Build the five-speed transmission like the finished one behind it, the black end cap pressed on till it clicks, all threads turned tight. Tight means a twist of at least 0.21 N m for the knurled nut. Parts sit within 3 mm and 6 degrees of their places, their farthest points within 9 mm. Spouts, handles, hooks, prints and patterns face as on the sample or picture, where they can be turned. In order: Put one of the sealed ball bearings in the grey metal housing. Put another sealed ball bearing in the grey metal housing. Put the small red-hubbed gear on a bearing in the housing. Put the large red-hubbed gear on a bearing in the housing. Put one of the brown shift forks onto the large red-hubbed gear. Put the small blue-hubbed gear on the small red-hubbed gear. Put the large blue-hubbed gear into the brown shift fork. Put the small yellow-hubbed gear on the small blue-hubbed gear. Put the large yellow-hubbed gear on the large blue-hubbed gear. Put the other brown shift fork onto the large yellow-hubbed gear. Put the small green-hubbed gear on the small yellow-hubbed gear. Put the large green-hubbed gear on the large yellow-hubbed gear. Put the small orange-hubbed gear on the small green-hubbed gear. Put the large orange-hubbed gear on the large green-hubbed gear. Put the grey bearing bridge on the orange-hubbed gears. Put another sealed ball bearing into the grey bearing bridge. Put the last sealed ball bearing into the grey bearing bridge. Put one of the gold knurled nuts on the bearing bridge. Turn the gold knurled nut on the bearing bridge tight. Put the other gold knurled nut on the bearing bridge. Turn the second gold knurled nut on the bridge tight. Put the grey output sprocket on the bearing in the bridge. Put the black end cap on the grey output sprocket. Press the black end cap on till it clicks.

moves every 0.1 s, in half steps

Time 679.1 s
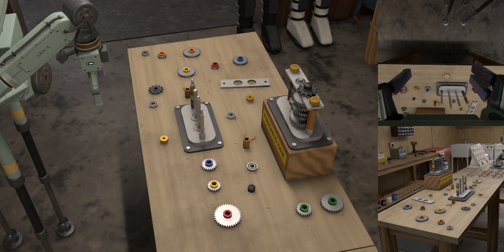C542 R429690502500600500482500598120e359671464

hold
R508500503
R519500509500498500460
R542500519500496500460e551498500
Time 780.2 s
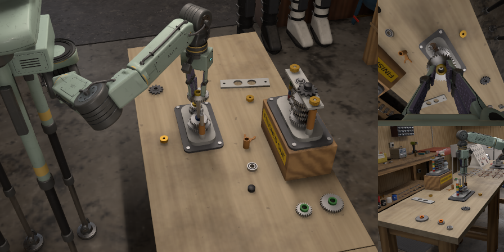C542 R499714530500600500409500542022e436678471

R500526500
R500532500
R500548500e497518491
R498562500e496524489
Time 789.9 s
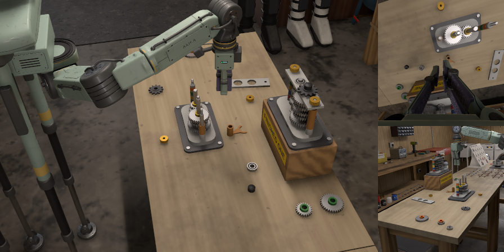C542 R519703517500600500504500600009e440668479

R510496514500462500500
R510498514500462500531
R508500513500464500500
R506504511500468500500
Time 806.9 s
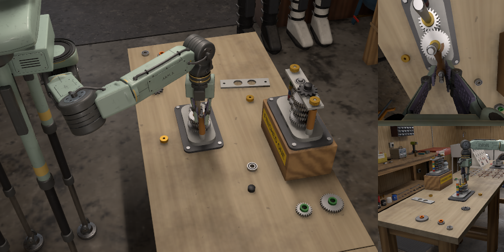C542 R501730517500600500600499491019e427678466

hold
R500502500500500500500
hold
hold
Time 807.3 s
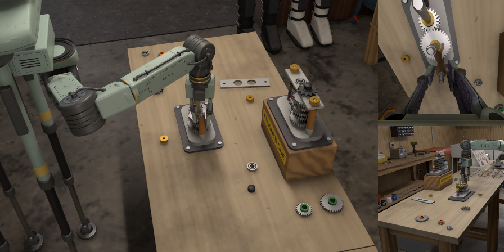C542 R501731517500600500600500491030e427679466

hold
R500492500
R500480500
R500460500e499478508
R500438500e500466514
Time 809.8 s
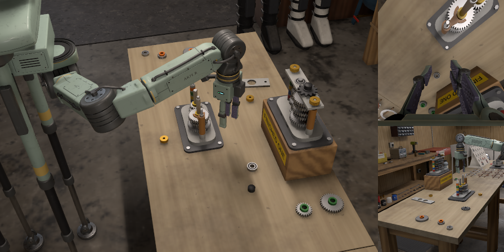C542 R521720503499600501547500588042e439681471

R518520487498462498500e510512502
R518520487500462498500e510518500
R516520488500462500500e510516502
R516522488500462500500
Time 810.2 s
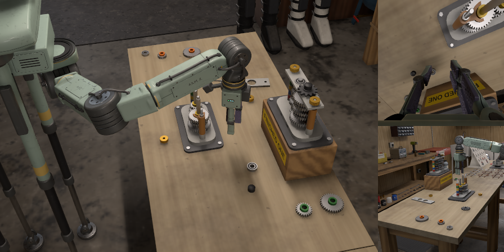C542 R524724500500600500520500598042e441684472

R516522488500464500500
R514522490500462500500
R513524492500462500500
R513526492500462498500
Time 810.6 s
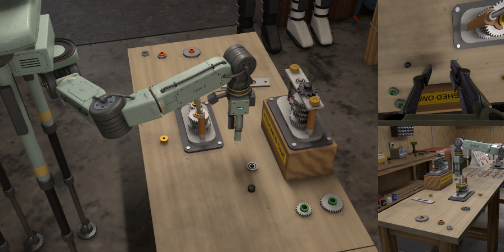C542 R527729498499600501492499600042e443688472

R511526492498462498500e502512498
R507526493498462500500e500512498
R507526493500464500500e502514498
R509528495500462500500e502518498
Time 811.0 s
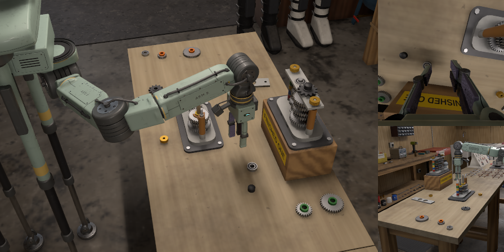C542 R529735496500600500465500594042e444692472

R507528495500464500500e500516498
R502526498500468500500e500514498
R500520498500474500500
R500514498500482500500
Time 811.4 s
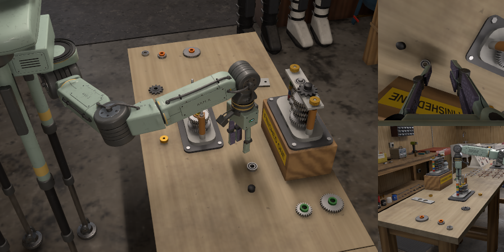C542 R530740496500600500444500583042e445695472

R500508500500490500500
hold
R500500500
hold
hold
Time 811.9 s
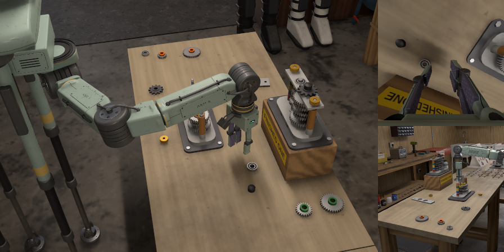C542 R530741496500600500440500580042e445695472

B501498500
B503494500
B506487500
B510480500
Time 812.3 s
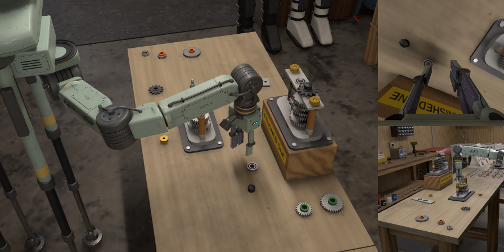C542 R533741492500600500440500580042e446695469

B513474500
B516469500
B518464500
B519460500
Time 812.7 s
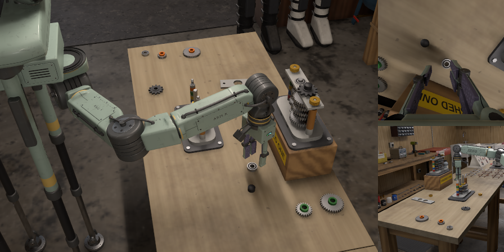C542 R542741480500600500440500580042e455695458

B520458500
B521458500
B520460500
B519462501
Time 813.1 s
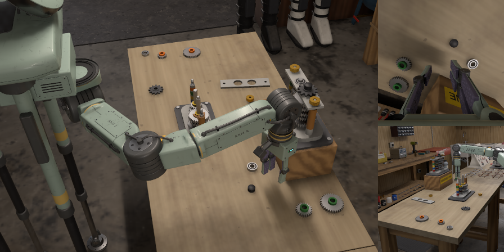C542 R553741465500600500440500580042e466695443

B518463501
B516468500
B512474500
B510480500
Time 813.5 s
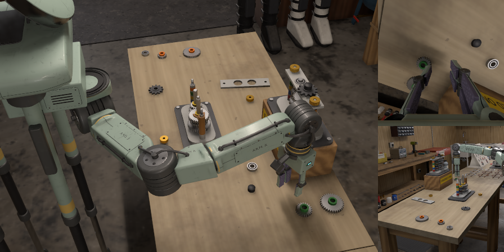C542 R562741453500600500440499580042e476695430

B507486500
B503493500
hold
hold
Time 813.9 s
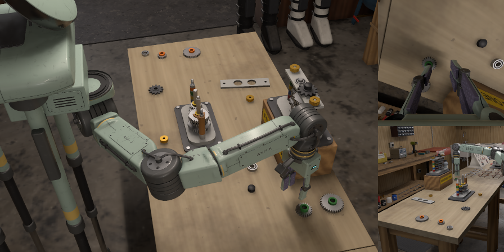C542 R564741451500600500440500580042e478695427

hold
hold
hold
hold
R502496498500496500500
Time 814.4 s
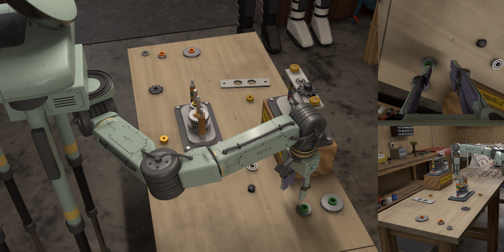C542 R564741451500600500440500580042e478695427

R503492496500490500500
R509486493500480500500
R516486488500472500500
R521492483500468500500
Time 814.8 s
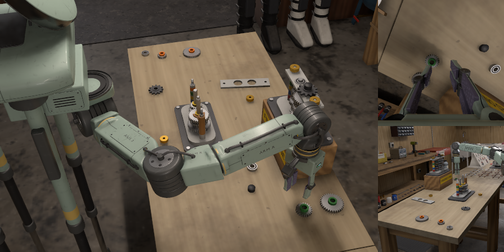C542 R566738449500600500428499570042e479695428

R521500481500468500500
R519510483500466500500
R519520485498462498500
R514528488498464498500e508506503
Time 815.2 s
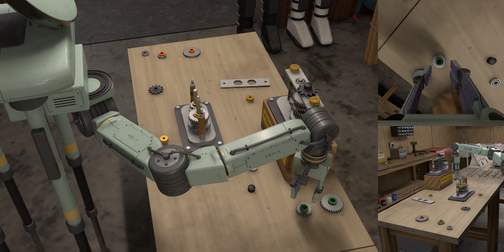C542 R570741446500600500413500549042e482696430

R509528491500468500500
R505520497500476500500
R502514498500484500500
R500506500
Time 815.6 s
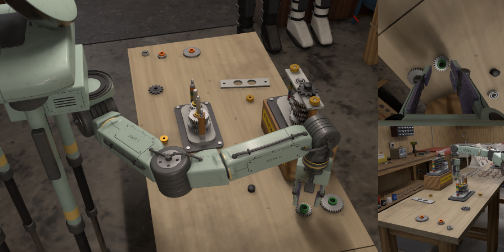C542 R571745445500600500406499535042e483698431

hold
hold
hold
R498506500
R498512500
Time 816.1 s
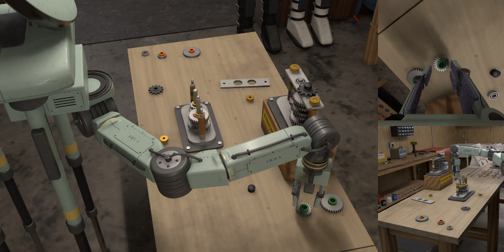C542 R571746445500600500406500535042e483698431

R498524500
R498530500
R498528500500500498500
R500518500
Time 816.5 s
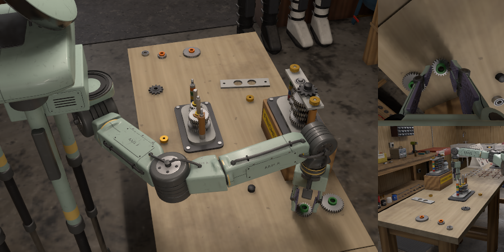C542 R571751445500600500406500535042e482701430

hold
hold
R500500500500500500470
hold
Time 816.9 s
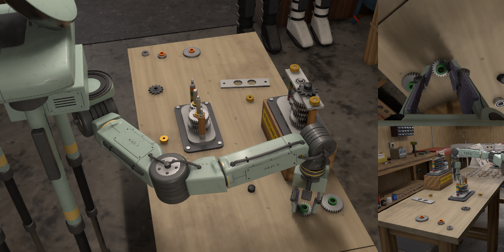C542 R571752445501600500406500535038e482702429

hold
hold
hold
hold
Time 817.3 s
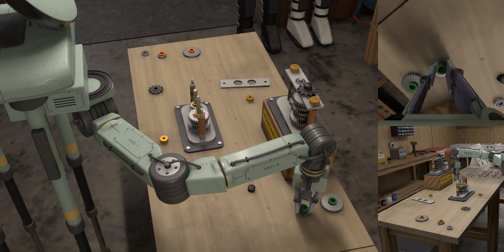C542 R571752445501600500406500535023e482702429

hold
hold
R500498500
R500488500
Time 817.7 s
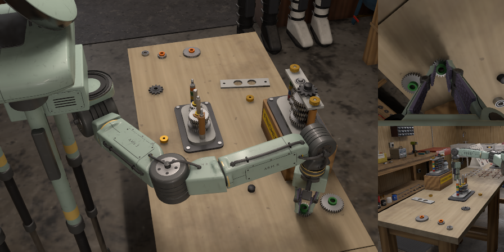C542 R571752445500600500406500535022e482702429

R498472502
R492446511e498468502
R484428522e496458501
R471416540500498502500e490454500
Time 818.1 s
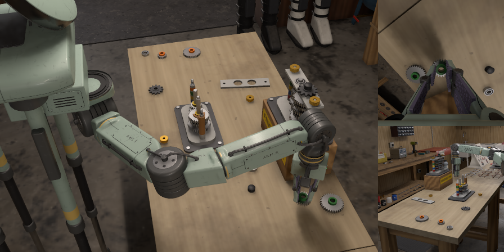C542 R568740448501600500406501535022e481697429

R459418554500498502500e481458495
R451428563e474442496
R446436570500498500500e472442496
R441444576e480454499
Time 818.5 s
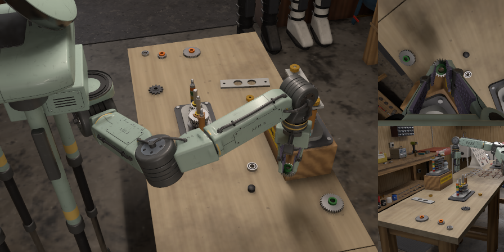C542 R558725462501600499406501533022e476685428

R441450578502498502500e484466499
R440456581502498502500e488472502
R438460583e491474505
R436464585502498502500e493474507
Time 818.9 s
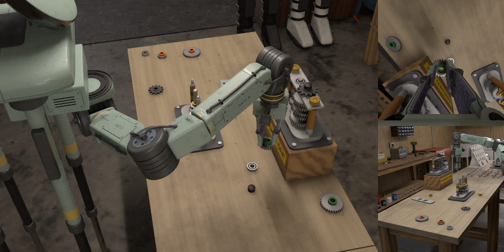C542 R545716479501600499405501532022e473679429

R436468585502498502500e496474510
R435472589e502476512
R433476590502498500500e504474515
R435480589502496500500e514486516
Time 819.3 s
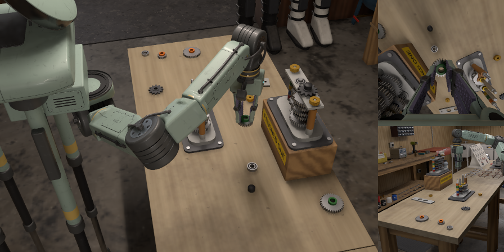C542 R531710497501600499405501531022e473673431

R435484587e523492522
R433488590e524486526
R433490590500498502500e521474532
R435494589e521472536
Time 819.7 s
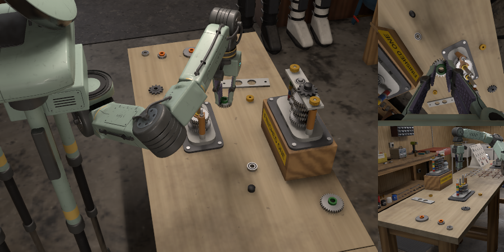C542 R517708515501600499404501529022e477669436

R435498589e526476541
R433502590502498500500e539492545
R435504587e557512550
R440516579e552512551
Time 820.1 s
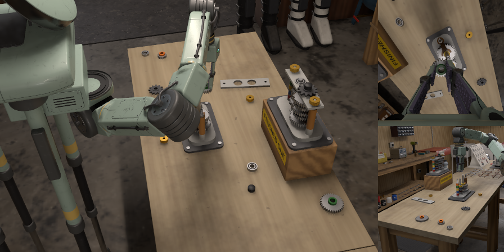C542 R504709534501600499404501528022e485667446

R450524569
R464528547
R482524523e522518516
R495514507
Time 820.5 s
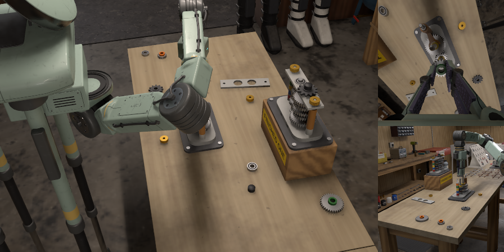C542 R497714542501600499404501528022e492668453

R500504502
hold
hold
R500510500500498500500
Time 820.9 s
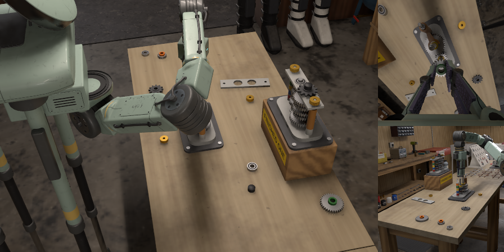C542 R497714542500600500404501528022e492669453

R500520500
R502530502
R502536500
R500552500
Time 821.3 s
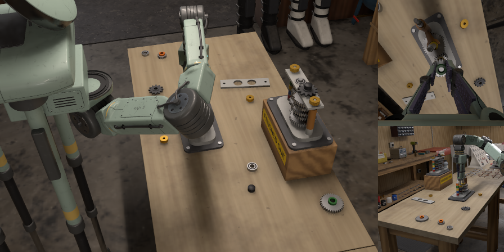C542 R497721542500600500404501527022e494672453

R500558500e507522493
R500550500e505516495
R500528500e503510496
R500512500e502506498
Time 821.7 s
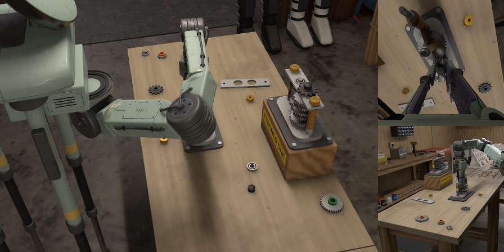C542 R497730542500600500404501527022e495676452

Re500502498
R500502500
hold
R500502500500500500510
R500502500500500500509
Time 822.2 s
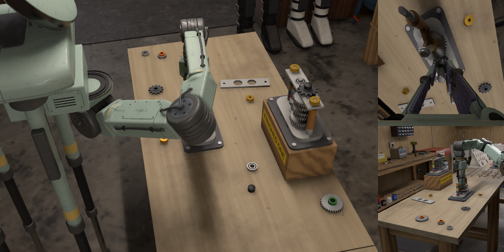C542 R497730542501600500404501527023e495676452

hold
hold
R500498500
R500488500
